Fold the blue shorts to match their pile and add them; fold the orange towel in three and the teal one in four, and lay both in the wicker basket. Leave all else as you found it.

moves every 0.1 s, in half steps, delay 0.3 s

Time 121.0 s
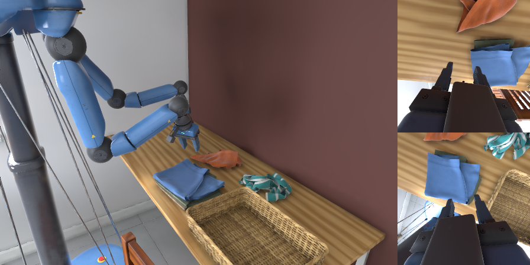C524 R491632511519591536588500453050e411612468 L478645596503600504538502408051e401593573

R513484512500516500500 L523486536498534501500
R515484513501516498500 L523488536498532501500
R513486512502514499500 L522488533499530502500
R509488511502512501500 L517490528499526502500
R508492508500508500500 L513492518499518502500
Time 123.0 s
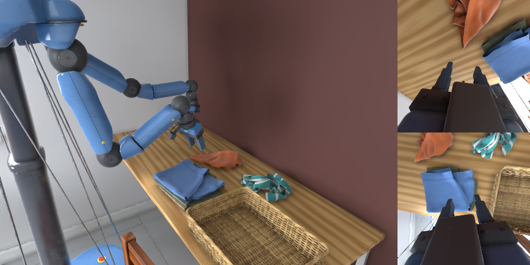C524 R498637516528591532575500434050e416621471 L489652612500600500490500401051e414587584

R500538500e500540500 L500540500e498542499
R500540500e500540500 L500542500e498542499
R500540500e500540500 L500540500e500542500
R498540499e500542500 L500538500e500542500
R498542499e498542499 L500542500e498544499
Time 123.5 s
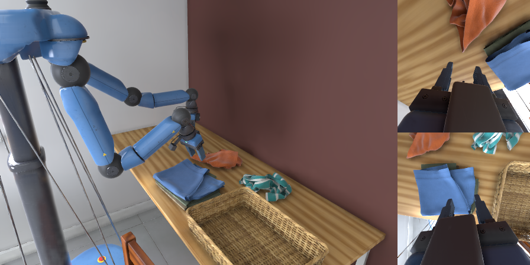C524 R498648516528591532575500434050e416633471 L489663612500600500490500401051e414599584

R500540500e500542500 L498540499e498544499
R500538500e500540500 L498538499e498542499
R500540500e500540500 L500540500e500540500
R500542500e498540499 L500542500e500540500
R500538500e500540500 L500538500e500540500
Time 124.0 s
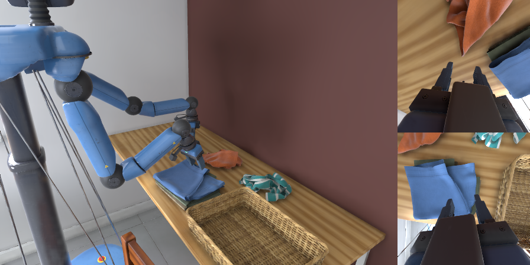C524 R498660516528591532575500434050e416645471 L489675612500600500490500401051e414610584

R499530498e502540501 L500530500e498542499
R499520498e506534502 L500520500e498536499
R500508500 L500510500
hold
hold
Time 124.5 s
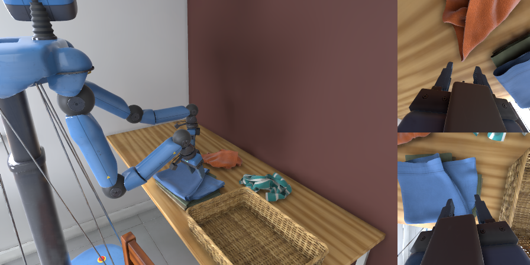C524 R498670516528591532575500434050e417655471 L489684612500600500490500401051e414621584

hold
hold
R500502500 L501510498501500498500
L501520498500500494497
L502528499498500491500
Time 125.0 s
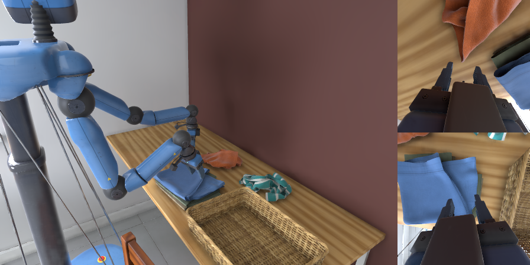C524 R498670516528591532575500434050e417656471 L489684612500600500490500401051e414621584

L504534501499500489500
L504538501499500489500
L504540499499500487500
L506538500499500487500
L504538499499500489500
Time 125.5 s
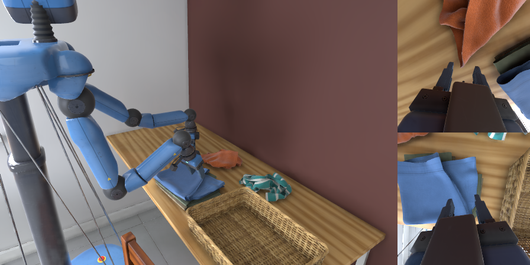C524 R498670516528591532575500434050e417656471 L490693612507600499489500401048e411625583

L504530499498500491500
L502520499500502494497
L500510500501502496500
L500504500501500498500
hold
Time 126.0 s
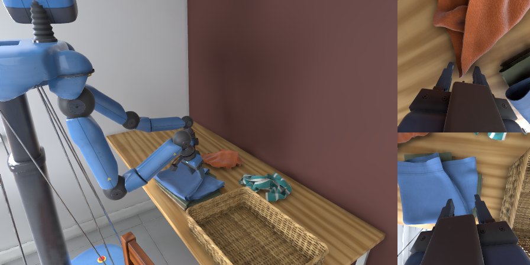C524 R498670516528591532575500434050e417656471 L491702612516599498489500401048e409628583

L500498500500500500493
hold
hold
L498500499500500500493
hold
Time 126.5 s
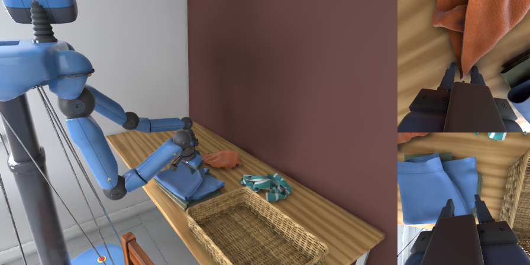C524 R498670516528591532575500434050e417656471 L491702612517598498489500401038e408629583

L500500500500500500497
hold
hold
L498500499500500500493
hold
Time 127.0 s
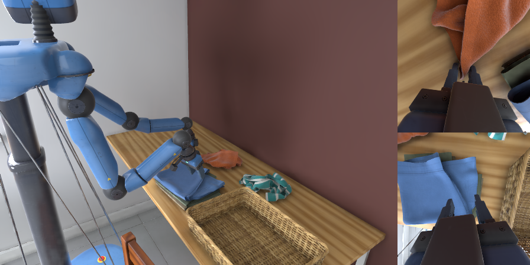C524 R498670516528591532575500434050e417656471 L491702612517598498489500401028e408629583

hold
hold
L500498500500500500492
hold
hold
L500500500
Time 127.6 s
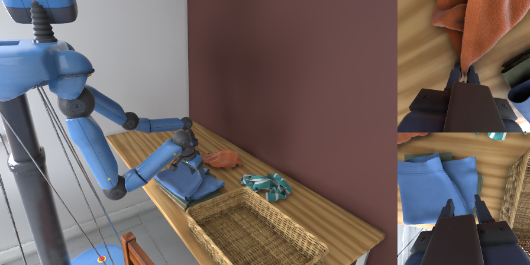C524 R498670516528591532575500434050e417656471 L491702612517598498489500401015e408629583

L500500500500500500495
hold
L501500498500500500495
hold
L500500500
